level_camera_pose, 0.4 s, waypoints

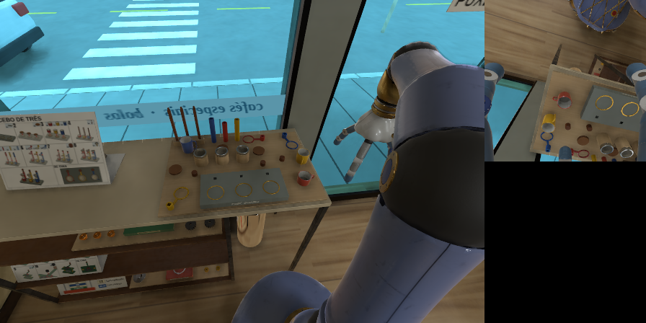R 318 399 399, 0 100 0, -99 0 12, 142, tips 0 -82 147, 71 41 147, -71 41 147. Base. Camera 698, 0 72 70, 100 0 0
R580600350500600500401500512142t500500500i500500500m500500500 B500500500

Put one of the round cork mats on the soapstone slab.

B513514511
